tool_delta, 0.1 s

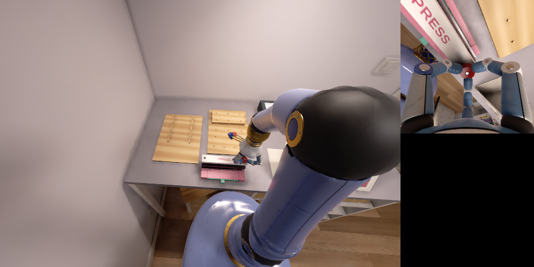R 198 608 327, 0 100 0, 91 0 42, 21, tips 0 -18 132, 18 7 132, -14 10 132. Base. Head 5 52. Camera 704, 0 78 62, 100 0 0

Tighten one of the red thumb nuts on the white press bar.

R500500500500500501504t500497500i501502500m498501500 B500500500 E500499
